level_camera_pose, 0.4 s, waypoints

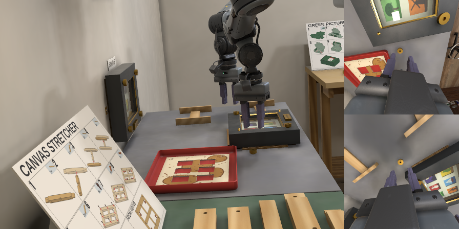R 179 377 1836, 0 100 0, 87 0 -49, 34. L 208 377 1465, 0 100 0, 88 0 -47, 34. Base. Camera 1349, -2 22 98, 100 10 0
R545594709500600500587500451034 L552594616500600500588500453034 B500500500

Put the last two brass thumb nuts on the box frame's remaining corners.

R544603710500600500600500490034 L550603615500600500600500490034
